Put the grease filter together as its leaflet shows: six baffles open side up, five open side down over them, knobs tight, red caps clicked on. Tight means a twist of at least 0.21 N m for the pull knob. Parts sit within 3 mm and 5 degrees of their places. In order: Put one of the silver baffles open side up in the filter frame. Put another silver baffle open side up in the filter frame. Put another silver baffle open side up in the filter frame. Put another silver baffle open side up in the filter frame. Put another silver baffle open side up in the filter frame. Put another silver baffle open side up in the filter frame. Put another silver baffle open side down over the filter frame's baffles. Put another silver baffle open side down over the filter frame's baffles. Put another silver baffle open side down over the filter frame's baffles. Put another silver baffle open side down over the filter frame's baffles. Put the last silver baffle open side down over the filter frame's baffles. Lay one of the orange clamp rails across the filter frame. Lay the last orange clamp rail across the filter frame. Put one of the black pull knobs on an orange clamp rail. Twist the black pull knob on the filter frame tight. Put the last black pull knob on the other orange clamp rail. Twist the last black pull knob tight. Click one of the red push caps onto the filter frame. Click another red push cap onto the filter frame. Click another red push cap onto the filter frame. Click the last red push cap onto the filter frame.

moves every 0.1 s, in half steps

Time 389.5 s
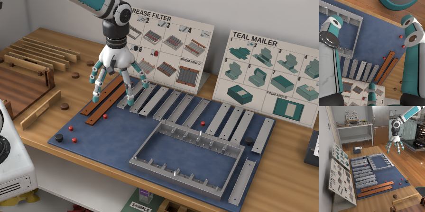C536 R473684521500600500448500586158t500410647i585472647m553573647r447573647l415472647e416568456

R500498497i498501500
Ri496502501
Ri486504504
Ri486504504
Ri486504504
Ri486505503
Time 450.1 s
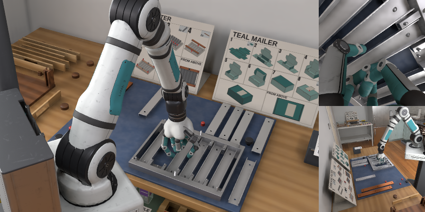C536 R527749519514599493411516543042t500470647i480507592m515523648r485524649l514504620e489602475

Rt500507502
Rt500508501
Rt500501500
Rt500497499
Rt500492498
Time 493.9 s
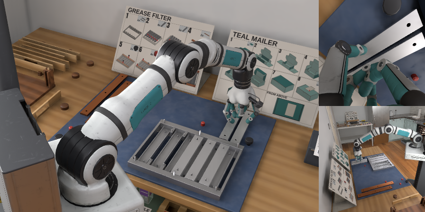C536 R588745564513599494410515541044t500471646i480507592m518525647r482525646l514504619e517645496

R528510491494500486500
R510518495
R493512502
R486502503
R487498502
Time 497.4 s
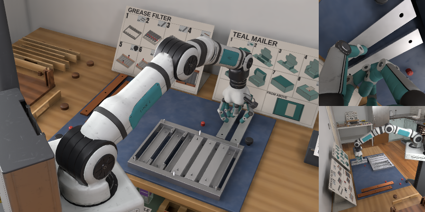C536 R579745567505600498409505541044t500471646i480507592m518525646r482524647l514504619e516642496

R468500508507500512500
R482498502
hold
hold
hold
R499508499499502501500
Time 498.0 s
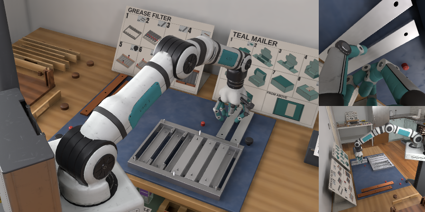C536 R575745568501600500409500541044t500471646i480507592m518525646r482524647l514504619e515641495

R500520500500504503500
R500526500
R500520497
R497510497
hold
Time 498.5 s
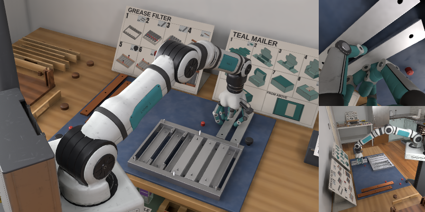C536 R575751568499600500410499543044t500471646i480507592m518525646r482524647l514504619e516645496

hold
R500498497
Rt500508500m497495500r503495499
hold
hold
Rt500509499m497496500r503496499
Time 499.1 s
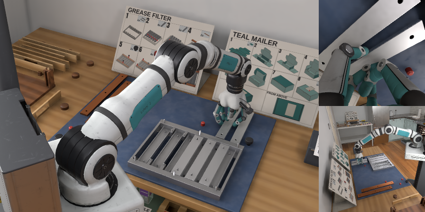C536 R575751568499600500410499543037t500476647i480507592m516522647r484522647l514504619e516645496

Rt500512498m496494499r504493499
Rt500513497
Rt500516494m496492498r504492498
Rt500518490m495489496r504489496
R497502497500500500500t500514492m495487495r504487495
hold
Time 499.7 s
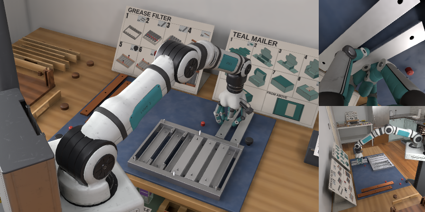C536 R575750568500600500410500543035t500478648i480507592m515523648r485523648l514504619e516645496

hold
R500500497
hold
R500498497
R500486497
R498468496
R494442495
